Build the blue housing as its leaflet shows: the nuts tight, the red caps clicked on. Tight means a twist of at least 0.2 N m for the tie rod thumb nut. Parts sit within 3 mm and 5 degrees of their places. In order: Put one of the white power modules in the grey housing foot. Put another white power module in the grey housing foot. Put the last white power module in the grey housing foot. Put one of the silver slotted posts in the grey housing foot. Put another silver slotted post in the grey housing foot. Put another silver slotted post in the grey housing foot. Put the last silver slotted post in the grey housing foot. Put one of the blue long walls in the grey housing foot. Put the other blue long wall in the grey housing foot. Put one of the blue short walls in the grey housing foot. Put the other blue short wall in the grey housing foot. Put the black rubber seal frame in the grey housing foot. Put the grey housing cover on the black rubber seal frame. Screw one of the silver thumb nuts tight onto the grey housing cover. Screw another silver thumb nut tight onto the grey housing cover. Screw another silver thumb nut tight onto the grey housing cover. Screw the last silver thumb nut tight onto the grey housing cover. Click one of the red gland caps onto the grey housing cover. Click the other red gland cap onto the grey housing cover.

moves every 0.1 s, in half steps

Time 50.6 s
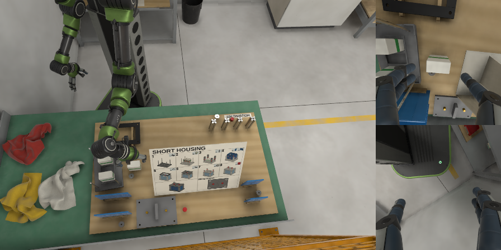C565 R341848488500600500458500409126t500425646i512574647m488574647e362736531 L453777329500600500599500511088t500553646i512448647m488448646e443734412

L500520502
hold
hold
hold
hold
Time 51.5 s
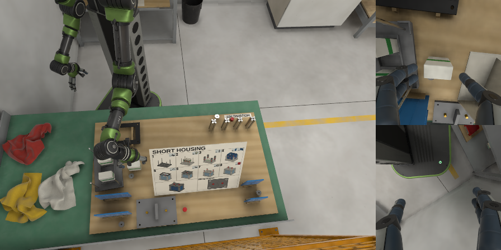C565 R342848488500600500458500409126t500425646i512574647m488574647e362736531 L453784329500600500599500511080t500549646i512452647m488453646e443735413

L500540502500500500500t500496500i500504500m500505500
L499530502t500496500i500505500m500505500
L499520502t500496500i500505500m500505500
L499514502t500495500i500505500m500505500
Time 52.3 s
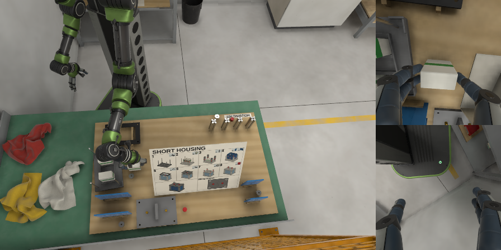C565 R342848488500600500458500409126t500425646i512574647m488574647e362736531 L453791329500600500599500511059t500539646i512463647m488463647e443735413

Lt500495500i500505500m500499500
Lt500495499i500504499m500504500
Lt500482496i500513498m500514498
Lt500471491i500523495m500524495
Lt500468489i500526493m500527493
L500492502t500468489i500528492m500528492
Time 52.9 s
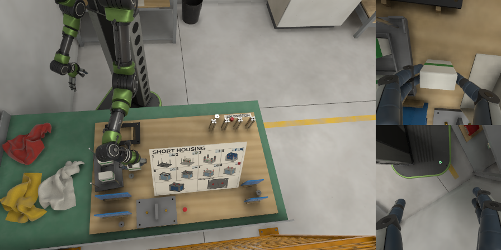C565 R342848488500600500458500409126t500425646i512574647m488574647e362736531 L453791329500600500599500511054t500535645i512464647m488464647e443735413

L503462497500498500500
L507430488498496499500
L514410457495486497500
L523410428493474496500
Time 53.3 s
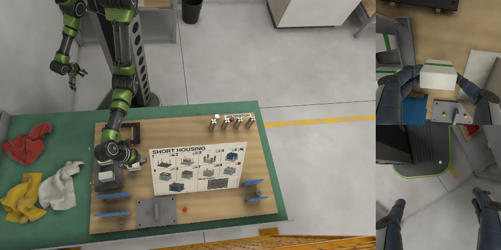C565 R342848488500600500458500409126t500425646i512574647m488574647e362736531 L454782327501600499599499513053t500535645i512464647m488464646e443734411

L529422402489462497500
L534436388487452497500
L543456390484442500500
L547472400481434505500
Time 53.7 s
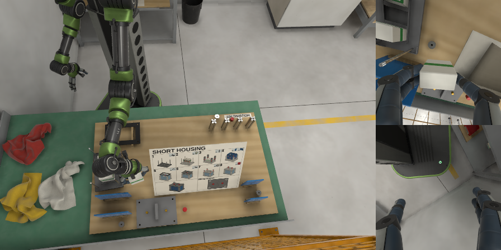C565 R342848488500600500458500409126t500425646i512574647m488574647e362736531 L459771308504600492592500539053t500535645i512464647m488464646e445721392

L542490419479426507500
L530500437478424510500
L517504452478422512500
L505504464479424516500
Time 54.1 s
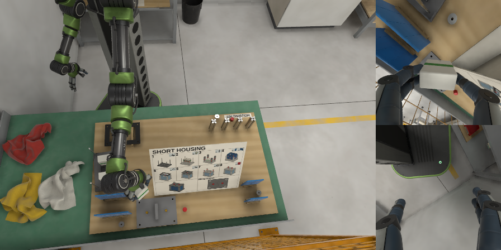C565 R342848488500600500458500409126t500425646i512574647m488574647e362736531 L465771295504598482566511574053t500535645i512464647m488464646e449707378

L500502473480422517500
L495498479480424519500
L492494484482422519500
L490488484484424520500
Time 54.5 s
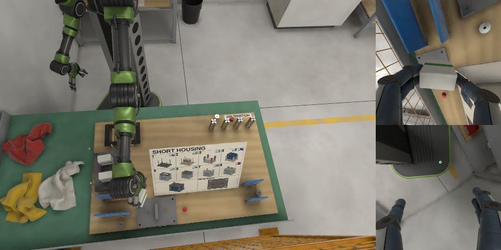C565 R342848488500600500458500409126t500425646i512574647m488574647e362736531 L465771290505596472524526594053t500535645i512464647m488464646e452702375

L486482485489422523500
L484474485492424525500
L482466486494422524500
L479460489498424525500
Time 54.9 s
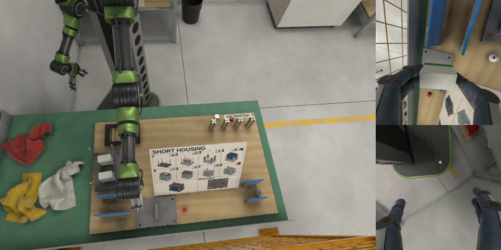C565 R342848488500600500458500409126t500425646i512574647m488574647e362736531 L463768287506595469476531592053t500535645i512464647m488464646e455700373

L471454491502424524500
L464450495506424525500
L451450504510422524500
L444450514512422524500
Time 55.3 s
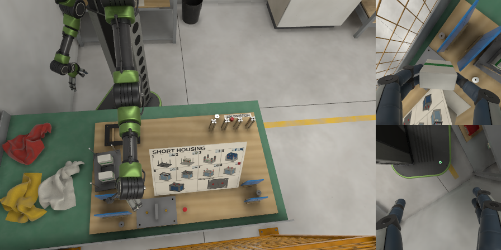C565 R342848488500600500458500409126t500425646i512574647m488574647e362736531 L457760285505597475434522571053t500535645i512464647m488464646e456699373

L432450532516424521500
L423450548515424519500
L417450570516428516500
L415452589516432513500
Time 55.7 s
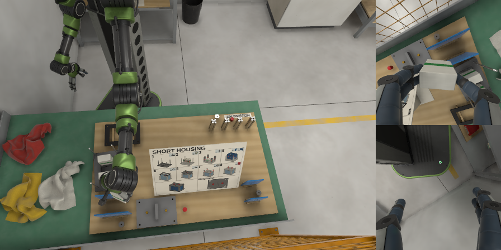C565 R342848488500600500458500409126t500425646i512574647m488574647e362736531 L444752292503599485407508536053t500535645i512464647m488464646e453708379

L415460604515438511500
L419472611515444509500
L420486615514448507500
L425500614514454505500
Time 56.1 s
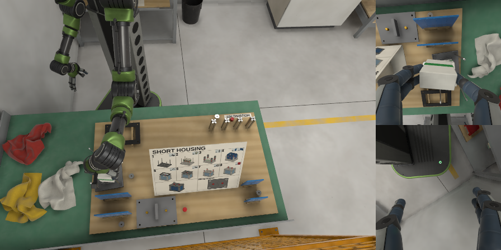C565 R342848488500600500458500409126t500425646i512574647m488574647e362736531 L430747310501600494400501502053t500535645i512464647m488464646e447722393

L434530599511460501500
L450562579509470502500
L469596549506482500500
L487616524
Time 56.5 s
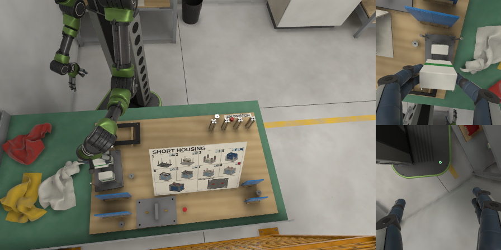C565 R341848488500600500458500409126t500425646i512574647m488574647e362736531 L420756324501600500402500482053t500535645i512464647m488464646e444732407

L498618509
L501610504
L500590502
L501572504
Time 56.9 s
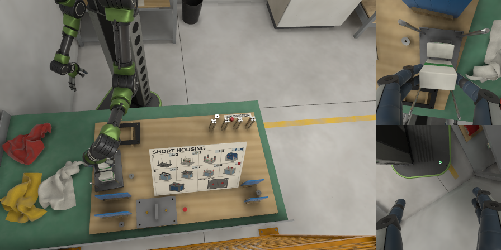C565 R342848488500600500458500409126t500425646i512574647m488574647e362736531 L420773325501600501402501481053t500535645i512464647m488464646e444734413

L500548502
L500528502
L499514502
L499508502
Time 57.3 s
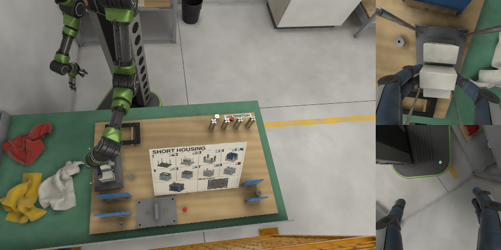C565 R342848488500600500458500409126t500425646i512574647m488574647e362736531 L420782325501600501402501481053t500535645i512464647m488464646e444735414

hold
L500500502
hold
hold
L499502504
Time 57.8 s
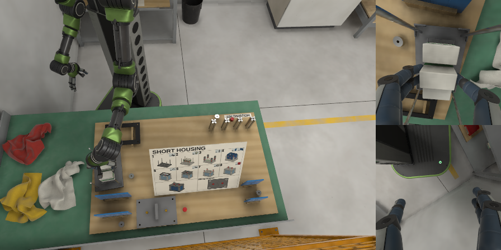C565 R342848488500600500458500409126t500425646i512574647m488574647e362736531 L420783325501600501402501481053t500535645i512464647m488464646e444735414

L499506504
L499508504
L499508502
L499510502
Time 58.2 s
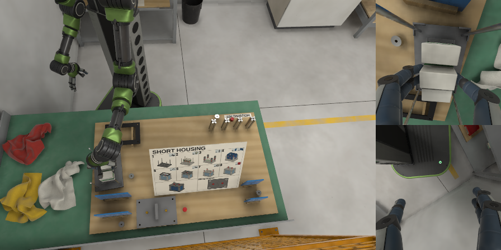C565 R342848488500600500458500409126t500425646i512574647m488574647e362736531 L420785325501600501402501481053t500535645i512464647m488464646e444735414

L500510502
L500508502
L500506502
L500504502t500469490m500529491
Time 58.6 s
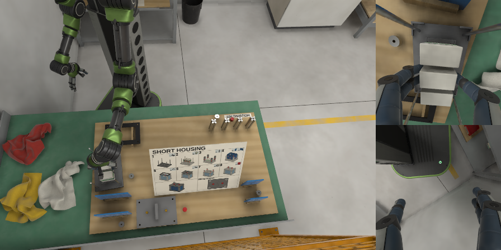C565 R342848488500600500458500409126t500425646i512574647m488574647e362736531 L420787325501600501402501481053t500535645i512464647m488464646e444735414

L500502502
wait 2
L500500502t500476494i500521495m500522495
Lt500492499i500507499m500508499
Lt500501500i500499500m500499500
Lt500502500i500498500m500498500
Lt500502500i500497500m500497500
Lt500503500i500496500m500496500
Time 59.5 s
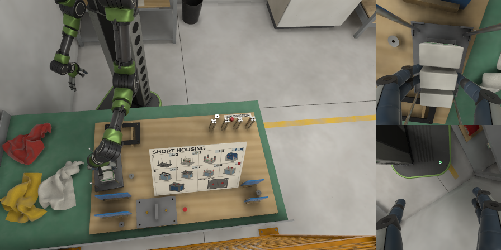C565 R342848488500600500458500409126t500425646i512574647m488574647e362736531 L420787325501600501402501481059t500538645i512462647m488462646e444735414

Lt500509500i500492500m500492500
Li500494500m500494500
Lt500505500
hold
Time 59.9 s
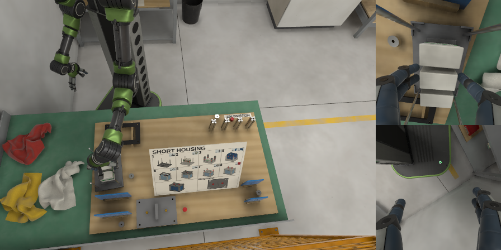C565 R342848488500600500458500409126t500425646i512574647m488574647e362736531 L420787325501600501402501481073t500546645i512455647m488456646e444735414

hold
L499498502
L499492502
L499462502
L500428502
L500394502
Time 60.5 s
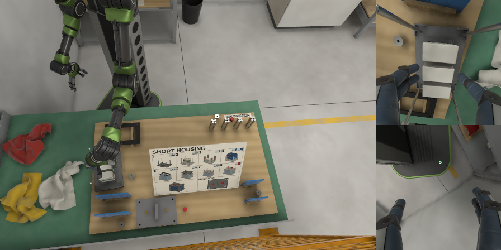C565 R342848488500600500458500409126t500425646i512574647m488574647e362736531 L420780325501600500402501481073t500546645i512455647m488456646e444735414

L503378503
L518378508500494500500
L541390516500490500500
L575420529500482500500
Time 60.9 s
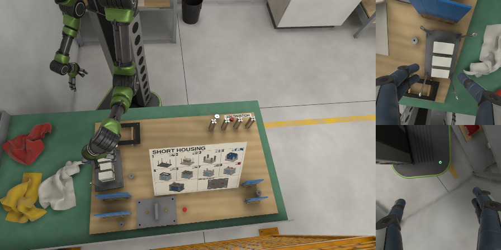C565 R341848488500600500458500409126t500425646i512574647m488574647e362736531 L424760327500600500403500478074t500546645i512455647m488456646e444734412

L602448538500476500500
L618468545500472500500
L623478546500470500500
L623484548502470500500
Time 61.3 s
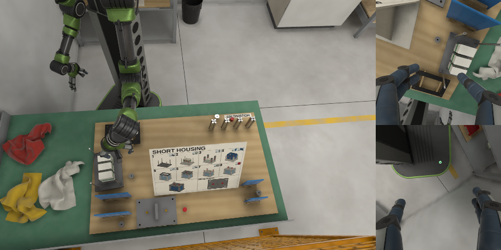C565 R342848488500600500458500409126t500425646i512574647m488574647e362736531 L444754334500600499408500462074t500546645i512455647m488456646e450736417

L623486548502470500500
L625488547500470500500
L625490547500468498500
L625494547500468498500
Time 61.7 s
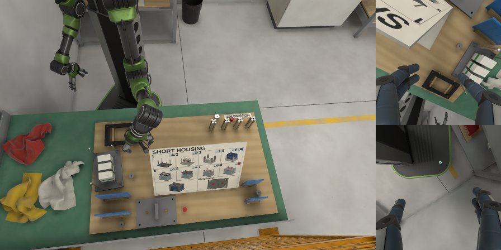C565 R342848488500600500458500409126t500425646i512574647m488574647e362736531 L465753341500600499416499445074t500546645i512455647m488456646e456738423

L625496547501470498500
L625500547500470500500
L625502547500470500500
L625502545500468500500
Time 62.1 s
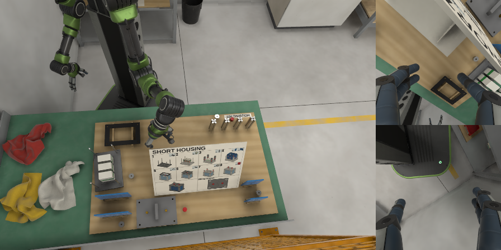C565 R342848488500600500458500409126t500425646i512574647m488574647e362736531 L487753349499600499428499431074t500546645i512455647m488456646e461739427

L625502545501468498500
L625502545501468498500
L625504545501468498500
L625502545500468500500
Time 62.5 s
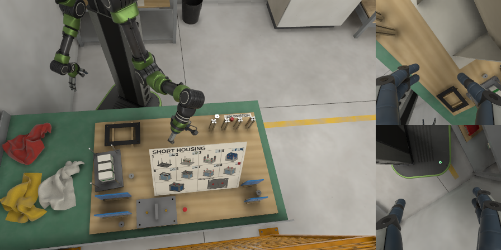C565 R342848488500600500458500409126t500425646i512574647m488574647e362736531 L509754357499600500442500418074t500546645i512455647m488456646e468738428

L625502545500470500500
L625502545500470498500
L625502545500470498500
L625504545501468498500
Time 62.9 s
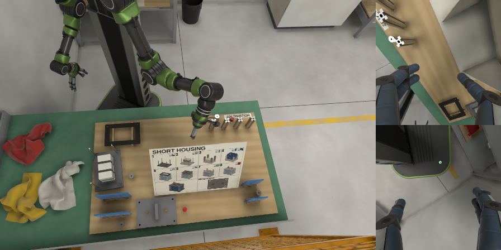C565 R342848488500600500458500409126t500425646i512574647m488574647e362736531 L531754364499600499458499409074t500546645i512455647m488456646e476736429

L625502545501468498500
L624502543501468498500
L624502543500468498500
L624502543500468498500
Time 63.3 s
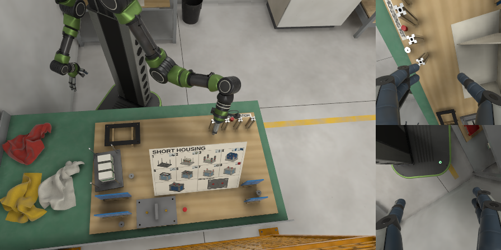C565 R342848488500600500458500409126t500425646i512574647m488574647e362736531 L550755370499600500474500403074t500546645i512455647m488456646e486731429

L625502545500468498500
L625502545500468498500
L623502546500468498500
L622504544500470498500
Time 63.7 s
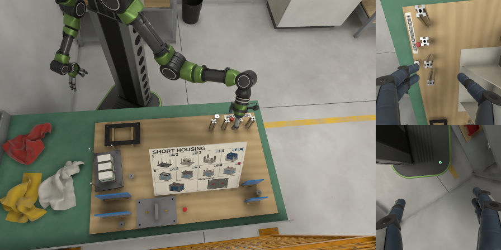C565 R342848488500600500458500409126t500425646i512574647m488574647e362736531 L575756379499600500495500400074t500546645i512455647m488456646e498725430

L622506544500470498500
L622508544500470498500
L620512542500470498500
L606522537500472498500
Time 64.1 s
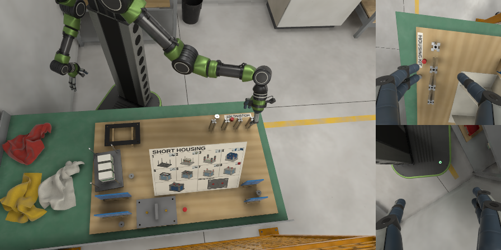C565 R342848488500600500458500409126t500425646i512574647m488574647e362736531 L594758385499600500511500401074t500546645i512455647m488456646e511715431

L586534530501478498500
L552546520501486498500
L523550509
L504540501
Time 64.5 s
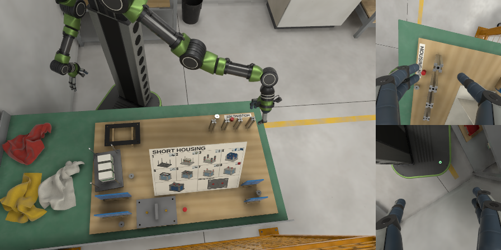C565 R342848488500600500458500409126t500425646i512574647m488574647e362736531 L605766390499600500521500402074t500546645i512455647m488456646e519706431

L498526499
L498512499
hold
hold
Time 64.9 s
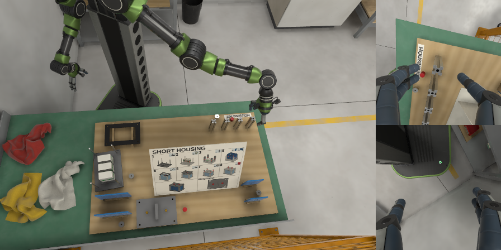C565 R342848488500600500458500409126t500425646i512574647m488574647e362736531 L605769389500600500521500402074t500546645i512455647m488456646e519706431

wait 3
L496498499
hold
L496498499
hold
hold
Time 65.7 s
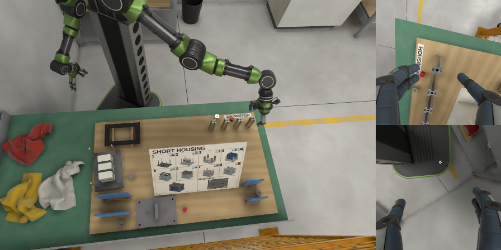C565 R342848488500600500458500409126t500425646i512574647m488574647e362736531 L605769389500600500521500402074t500546645i512455647m488456646e519706431

L495512503500508500500t500494500i500505500m500505500
L493526504500516498500
L493540504500518498500t500494500i500505500m500505500
L497544503500514500500t500495500i500505500m500505500
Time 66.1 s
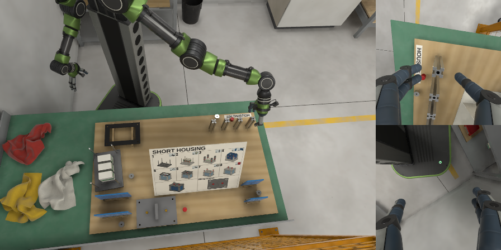C565 R342848488500600500458500409126t500425646i512574647m488574647e362736531 L605773389500600500515500401064t500541645i512460647m488460646e519705431

L499538502t500495500i500505500m500505500
L498530500t500495500i500505500m500505500
L496520501t500495500i500505500m500505500
L498512500t500496500i500505500m500505500
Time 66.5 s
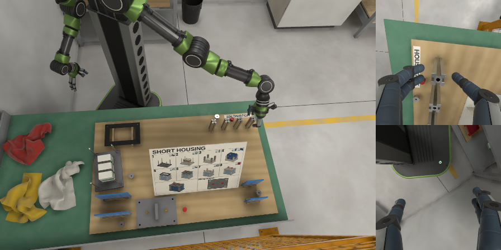C565 R342848488500600500458500409126t500425646i512574647m488574647e362736531 L605779389500600500511500401051t500534645i512466647m488466646e522701431

L496506501t500496500i500505500m500505500
Lt500496500i500505500m500505500
Lt500496500i500505500m500505500
Lt500496500i500505500m500505500
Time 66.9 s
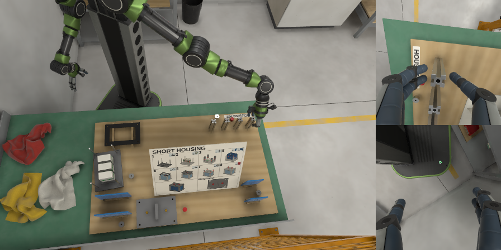C565 R342848488500600500458500409126t500425646i512574647m488574647e362736531 L605780389500600500511500401041t500530645i512471647m488472647e523701430

Lt500496500i500505500m500505500
Lt500496500i500505500m500505500
Lt500496500i500505500m500505500
Lt500496500i500505500m500505500
